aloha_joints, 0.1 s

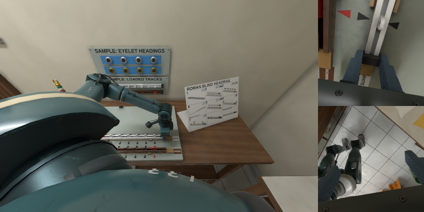R joints 168 73 -124 120 -50 115 -131, 265 -330 490, 0 0 -100, 0 -100 0, 110. L joints 67 57 -99 111 66 -68 10, 375 250 56, 1 0 -100, 76 65 1, 28. Torso joints 481. Base. Head 40 43. Camera 91 53 614, 56 47 -68, 64 -77 0
[1.164, 1.001, -1.730, 1.942, 1.154, -1.191, 0.178, 0.25, 2.937, 1.270, -2.170, 2.093, -0.879, 2.015, -2.279, 1.00, 0.481, 0.000, 0.000, 0.000, 0.697, 0.749]

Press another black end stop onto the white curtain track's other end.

[1.140, 0.987, -1.738, 1.907, 1.146, -1.159, 0.167, 0.15, 2.929, 1.259, -2.172, 2.084, -0.879, 2.009, -2.283, 1.00, 0.479, 0.000, 0.000, 0.000, 0.695, 0.748]
